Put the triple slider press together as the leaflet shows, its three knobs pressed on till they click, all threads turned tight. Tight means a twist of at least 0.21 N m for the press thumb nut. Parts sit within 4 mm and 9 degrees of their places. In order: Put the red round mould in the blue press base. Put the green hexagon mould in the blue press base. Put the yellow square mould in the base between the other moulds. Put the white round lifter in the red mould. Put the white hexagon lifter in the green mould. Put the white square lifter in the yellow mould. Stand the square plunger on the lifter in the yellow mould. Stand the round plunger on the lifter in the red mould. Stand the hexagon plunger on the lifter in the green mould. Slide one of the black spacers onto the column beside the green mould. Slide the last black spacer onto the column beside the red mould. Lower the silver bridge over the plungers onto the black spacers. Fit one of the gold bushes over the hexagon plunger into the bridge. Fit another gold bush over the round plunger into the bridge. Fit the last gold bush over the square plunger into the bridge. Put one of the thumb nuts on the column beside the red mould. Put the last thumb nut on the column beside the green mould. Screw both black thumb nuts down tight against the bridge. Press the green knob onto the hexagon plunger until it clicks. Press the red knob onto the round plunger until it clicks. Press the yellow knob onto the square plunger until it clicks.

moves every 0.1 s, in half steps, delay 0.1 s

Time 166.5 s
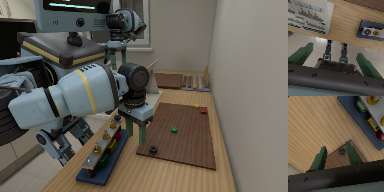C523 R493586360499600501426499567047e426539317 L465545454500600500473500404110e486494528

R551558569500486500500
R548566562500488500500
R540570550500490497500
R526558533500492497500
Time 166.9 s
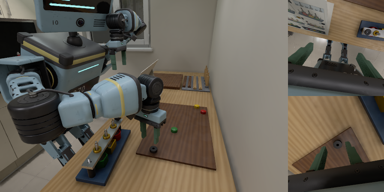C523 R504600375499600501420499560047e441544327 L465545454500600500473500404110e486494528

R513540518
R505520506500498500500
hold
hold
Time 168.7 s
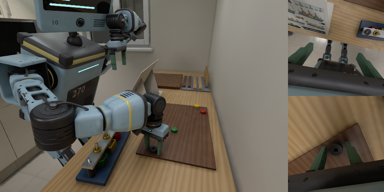C523 R507616378500600501418499557047e445553331 L465545454500600500473500404110e486494528

hold
hold
hold
hold
R500484500 L500508487500500500460e513512484
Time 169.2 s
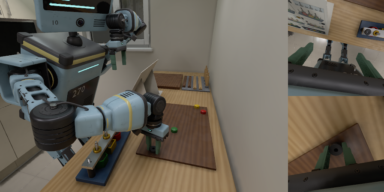C523 R507616378500600501418499557031e445553331 L465545454500600500473500404110e486494528

R496464498e498476494 L500518469500500500460e524522461
R481438490500498500500 L500532445500500500460
R462422477501494502500 L499542422500500500460
R440424467501490502500 L498550412500500500471
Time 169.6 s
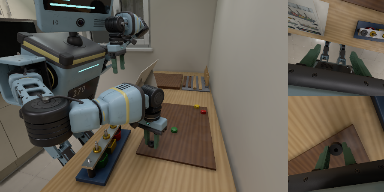C523 R504606377500600501417500556031e443549329 L465550445500600500472500404067e490497520

R424436460500488500500 L498556412
R414450455500488500500 L498562415
R412460452501488502500 L499566419
R407468450501486502500 L500576426e499530425
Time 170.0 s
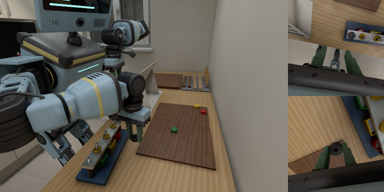C523 R487593367501600501413500548031e429543319 L465563426500600500473500404045e492502500

R407472450501486502500 L501582436e498534433
R403478448500486503500 L501586449e500540442
R406484449500488503500 L500584463
R407496450501490502500 L499568477
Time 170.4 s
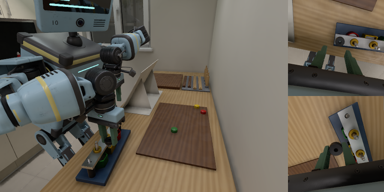C523 R466587356500600501408500539031e407541310 L465581413500600500473500404045e492510484

R418510457501492502500 L501542489
R450524475500494500500 L500520497
R485532492 L500506500
R500522500
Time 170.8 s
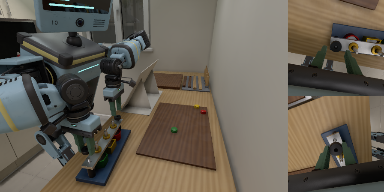C523 R452591348500600502406500534031e387542307 L464589410500600500473500404045e493515480

hold
hold
R500500500
L500502500
